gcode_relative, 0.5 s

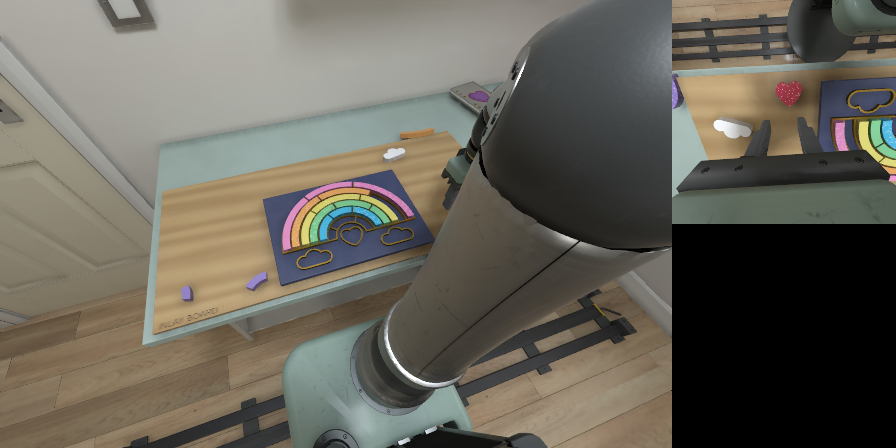R 286 -241 875, 0 0 -100, -4 100 0, 38. Base. Head -17 55. Camera 1 129 1333, 55 -17 -82, -30 -96 0

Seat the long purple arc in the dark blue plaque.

G91 G1 X-33.9 Y-132.7 Z-4.0 A0.2 B0.1 C-14.2 S37.7
